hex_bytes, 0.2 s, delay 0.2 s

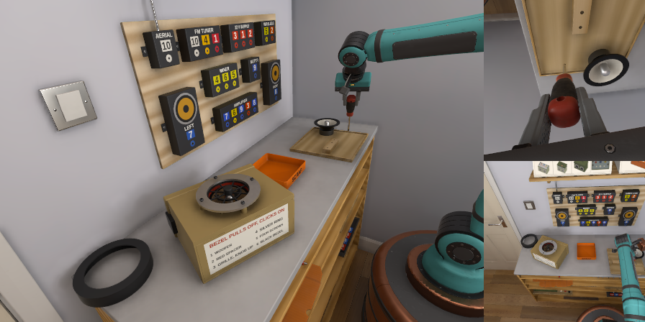R 385 289 964, 19 86 46, -92 -1 40, 30. Camera 1301, -5 46 89, 99 10 0

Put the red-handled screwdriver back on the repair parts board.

82F7FC8638077FE80BCF2
